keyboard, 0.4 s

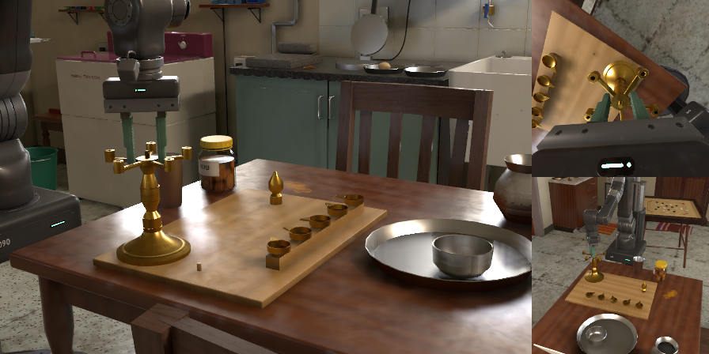R -191 255 1046, 0 100 0, -100 0 -7, 36. Base. Camera 1181, -1 27 96, 100 2 0

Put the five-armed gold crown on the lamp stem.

> w1 z16
